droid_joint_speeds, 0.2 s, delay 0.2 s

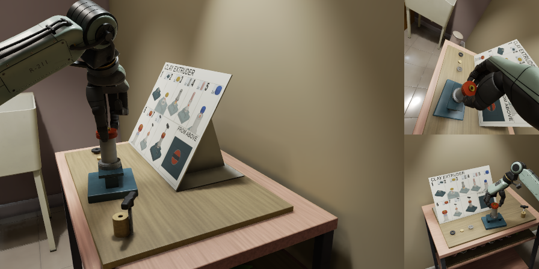R joints -33 9 105 29 -91 -47, 431 355 162, 0 -1 -100, 7 100 -1, 39, tips 19 26 148, 31 85 150, 8 85 150, -14 49 76. Torso joints 806. Camera 544 -419 376, 14 95 -29, 99 -15 -1

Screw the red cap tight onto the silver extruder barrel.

[0.00, 0.00, -0.01, 0.00, 0.00, 0.00, 0.79, 0.000, 0.000, 0.000, 0.000, 0.000, 0.000, 0.000, 0.000, 0.000, 0.000, 0.005, -0.014, 0.001]
